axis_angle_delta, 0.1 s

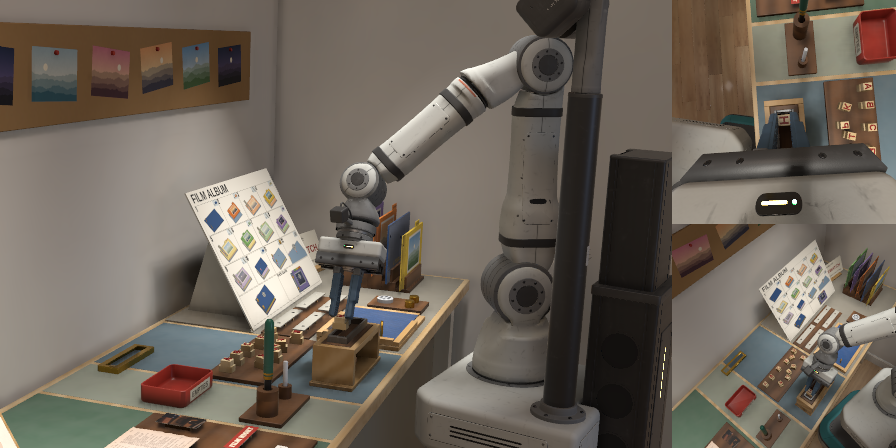R 271 271 122, -10 43 -90, 98 22 0, 17. Camera -505 1648 581, 49 -85 -19, -86 -51 4

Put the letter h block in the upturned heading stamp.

position: 0.0 0.1 -0.3; gripper: 0.8
